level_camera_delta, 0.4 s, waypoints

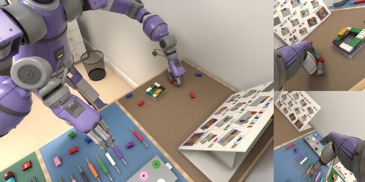R -140 430 231, 0 100 0, 85 0 -52, 96, tips 15 -12 123, 21 106 124, 4 106 125, -13 107 122. L 181 657 641, 0 100 0, -50 0 86, 5, tips 18 -31 107, 18 -58 109, 6 -43 74, -10 -40 66. Base. Camera 655, -3 75 67, 100 4 0

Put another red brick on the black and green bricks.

R500500500 L493471492500501500495t501491496i502509495m500500495r500500495 B500500500
